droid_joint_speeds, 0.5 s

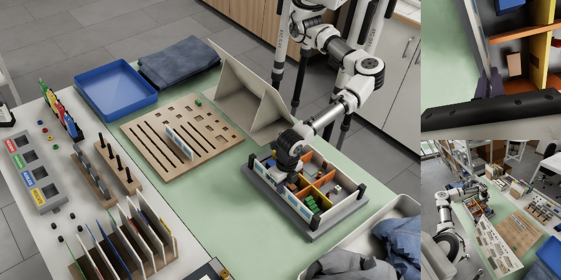R joints -69 94 105 87 -95 -75 88, 746 257 63, 0 1 -100, -96 27 0, 6. Torso joints 676. Base. Camera 1533 594 1138, -54 -44 -71, -64 77 0

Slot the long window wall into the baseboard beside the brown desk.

[0.00, -0.03, 0.00, -0.03, -0.01, 0.01, 0.03, 1.00, 0.000, 0.000, 0.000, 0.000]
